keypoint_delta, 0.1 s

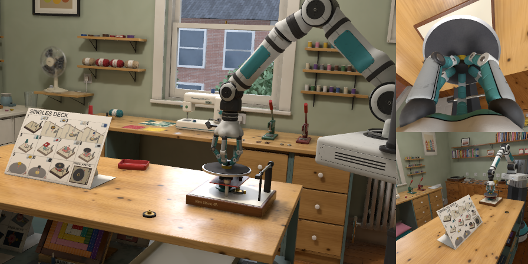R 128 382 1593, 0 100 0, 100 0 -8, 27, tips 0 -22 147, 20 -7 147, 13 18 147, -12 17 147, -21 -7 146. Base. Camera 538, 1 17 98, 100 -5 0

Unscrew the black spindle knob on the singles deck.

R500500500517500499483500501t500504498i494502497m496495498r504494497l506502498 B500500500
